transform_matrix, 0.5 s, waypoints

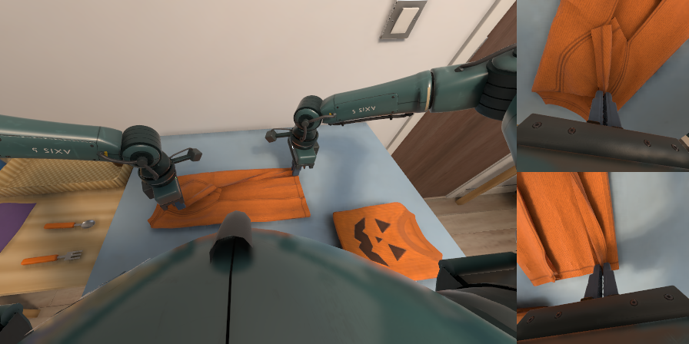R 461 -160 28, 0 0 -100, 100 1 0, 4. L 370 178 40, -1 0 -100, -93 -36 1, 3. Base. Head -6 52. Camera 104 -7 487, 62 -6 -78, -10 -99 0
right matrix: -0.014 1.000 0.003 0.461 1.000 0.014 0.001 -0.160 0.001 0.003 -1.000 0.028; gripper: 0.004
left matrix: 0.364 -0.931 -0.010 0.370 -0.932 -0.364 -0.004 0.178 0.000 0.010 -1.000 0.040; gripper: 0.003
base: 0.000 0.000 0.000
head: -0.100 0.902

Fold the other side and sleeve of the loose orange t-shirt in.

right matrix: -0.014 1.000 0.001 0.457 1.000 0.014 -0.008 -0.160 -0.008 0.001 -1.000 0.026
left matrix: 0.318 -0.948 -0.009 0.357 -0.948 -0.317 -0.010 0.176 0.007 0.012 -1.000 0.032
